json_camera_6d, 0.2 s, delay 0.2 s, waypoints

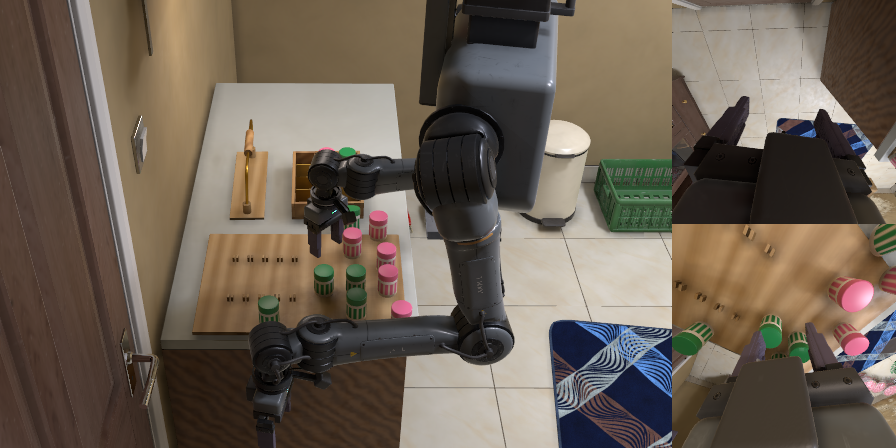R -23 46 2014, -1 78 62, 69 -45 57, 59. L -110 371 1600, -1 79 62, 21 -60 77, 94. Base. Camera 2253, 1 -79 -62
{"right": {"position": [-0.023, 0.046, 2.014], "rotation": [-0.721, -0.437, 0.538, 0.693, -0.447, 0.566], "gripper": 0.059}, "left": {"position": [-0.110, 0.371, 1.600], "rotation": [-0.978, -0.134, 0.162, 0.210, -0.604, 0.769], "gripper": 0.094}, "base": [0.000, 0.000, 0.000]}

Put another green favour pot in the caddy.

{"right": {"position": [-0.028, 0.083, 1.994], "rotation": [-0.722, -0.431, 0.541, 0.692, -0.445, 0.568], "gripper": 0.059}, "left": {"position": [-0.111, 0.370, 1.599], "rotation": [-0.978, -0.134, 0.161, 0.210, -0.604, 0.769], "gripper": 0.094}, "base": [0.000, 0.000, 0.001]}
